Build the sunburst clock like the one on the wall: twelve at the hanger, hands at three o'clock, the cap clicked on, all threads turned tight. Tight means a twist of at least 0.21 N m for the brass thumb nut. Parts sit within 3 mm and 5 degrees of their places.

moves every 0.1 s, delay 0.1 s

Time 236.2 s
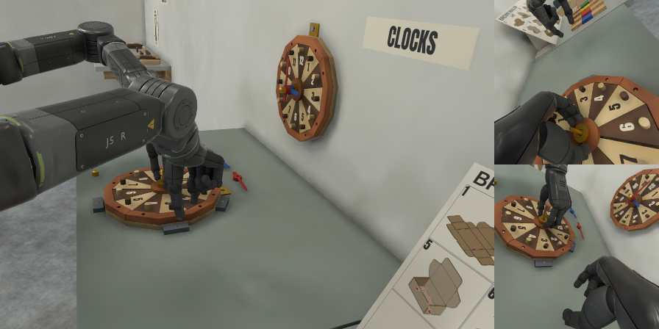C523 R480585398500600500531500595023t515520625i515573625m507543574r490540566l479539560e437537307 L457603459500600500428500569035t515478624i524428626m506428626r490460566l478461559e397538539

L499499500500460500500
L500498500500455499500
L500499500500449499500e526499476
L500499500500447499500
L500498500500446500500e533497462
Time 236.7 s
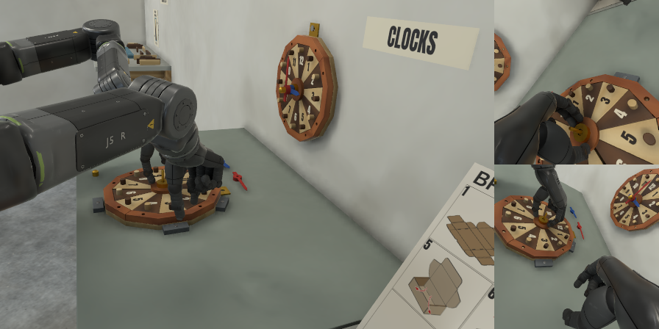C523 R480585398500600500531500595023t515520625i515573625m507543574r490540566l479539560e437537307 L457603459500600500400500500035t515478624i524428626m506429626r490460566l478461559e404536533

L500498500500453500500
L499499501501463500500
L498500502501477500500
L498499501
L498499501500498501500
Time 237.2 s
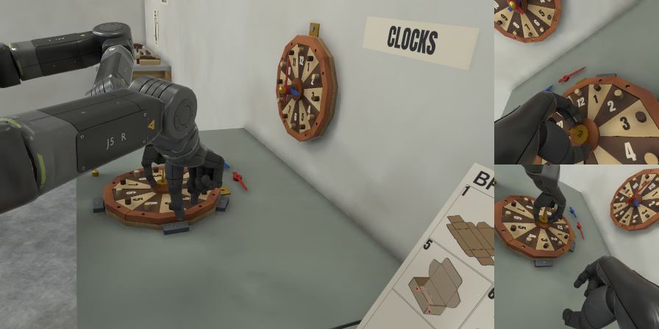C523 R480585398500600500531500595023t515520625i515573625m507543574r490540566l479539560e437537307 L458603459501600500419501441035t515478624i524428626m506429626r490460566l478461559e416536519

hold
hold
L499500500500501500500t500495500i500506500m500506500
L499500499500502500500
L498501499t500495500i500506500m500506500
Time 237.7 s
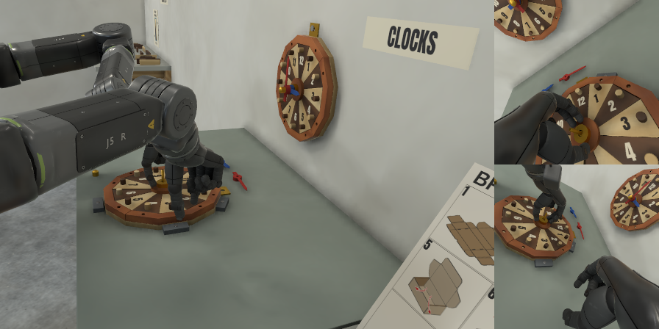C523 R480585398500600500531500595023t515520625i515573625m507543574r490540566l479539560e437537307 L457603459500600500419500442030t515476624i524431626m506431626r490460566l478461559e416537518

L498500500499502500500t500498500i500506500m500506500
L498500500499511500500t500501500i500506500m500501500e494496508
L498500500500523500500t501490498i499505499m500505498r500500499
L498500499500538500500t502479494i498509497m500509496r500500497l501499498
L498501500500548500500t503471490i497513495m500513494l501499497e472501536
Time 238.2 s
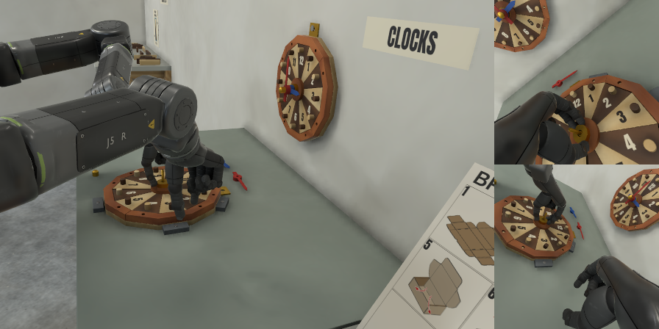C523 R480585398500600500531500595023t515520625i515573625m507543574r490540566l479539560e437537307 L457603459500600500408500460023t515473624i524436626m506436626r490460565l478461559e414535521

L498500500499548500500i498514495r500500497
L498500500499539500500t503471490i498515495m499514495r500500497l501499498
L498500499499523500500t502472490i498516495l501499498
L498500499r500500497l500500498
L498500499500502500500m501512494l500500498
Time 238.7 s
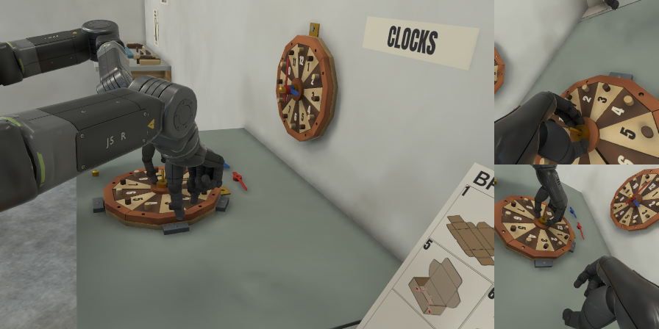C523 R480585399500600500531500595023t515520625i515573625m507543574r490540566l479539560e437537307 L457603459500600500402500520020t516472624i524435626m505437625r490459561l479460555e402536535

Lr500499497l500500498
hold
L498500499500510500500t500472489r500499498l500499498e496497503
L498500499500527501500
L497500499500539501500e488487507
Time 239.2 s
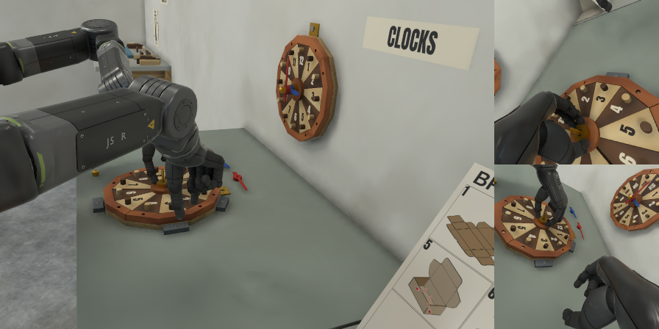C523 R480585399500600500531500595023t515520625i515573625m507543574r490540566l479539560e437537307 L457603459500600501404500529020t517472624i524435626m506437625r490459557l478459552e401536536

L497500499499541501500t498472489r500499499l500499499
L497500498500538500500
L497500498499529500500t495473490
L497500497499517500500
Lt490473490m500509496r499499499
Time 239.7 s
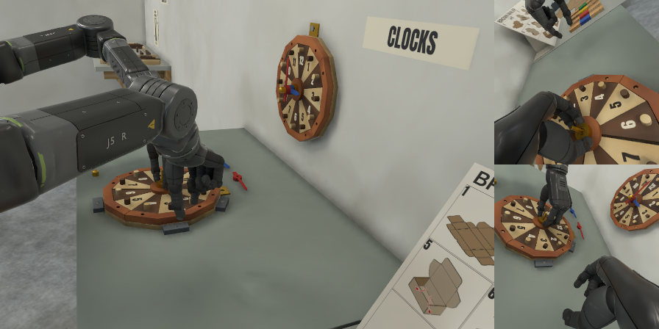C523 R480585399500600500531500595023t515520625i515573625m507543574r490540566l479539560e437537307 L458603459500600500436500577019t523471624i524435626m505440625r490458556l478458551e397534538

Lt488472489i498517494
hold
L497500498501503501500
L497500498501515501500t487472489e504518500
L498500498500528501500e506540501
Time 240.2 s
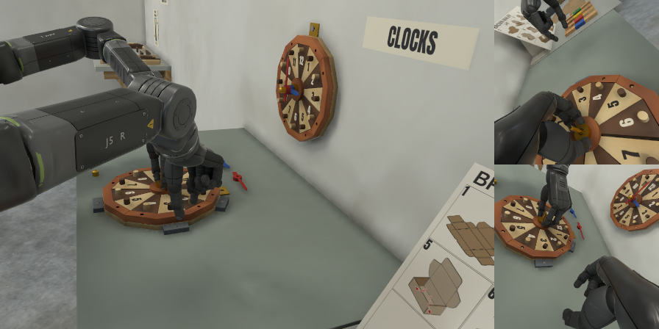C523 R480585398500600500531500595023t515520625i515573625m507543574r490540566l479539560e437537307 L457603459500600500438500579019t520471624i524435626m504439625r489457556l478458551e397535539

L498500498499536501500e509551498
L497499498499528501500t487472488m502508496
Lt502475491i497520494m501507497
L494499500t512488497i498516495m500508497
Lt511493499
